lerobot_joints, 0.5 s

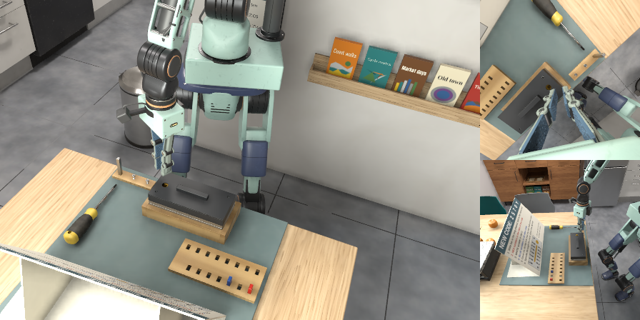R joints 11 26 -10 126 9 28 23, 390 -132 123, 0 0 -100, -77 -64 0, 15. Torso joints 361. Base. Camera 1155 -16 864, -73 6 -68, 0 100 9
{"j1.pos": 11.2, "j2.pos": 26.0, "j3.pos": -9.9, "j4.pos": 126.1, "j5.pos": 8.6, "j6.pos": 28.3, "j7.pos": 22.6, "grip.pos": 11, "t1.pos": 360.9, "forward.pos": 0.0, "left.pos": 0.0, "turn_left.pos": 0.0}

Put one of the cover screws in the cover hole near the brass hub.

{"j1.pos": 31.3, "j2.pos": 33.4, "j3.pos": 3.3, "j4.pos": 128.0, "j5.pos": -6.9, "j6.pos": 18.6, "j7.pos": -27.4, "grip.pos": 11, "t1.pos": 361.0, "forward.pos": 0.0, "left.pos": 0.0, "turn_left.pos": 0.0}
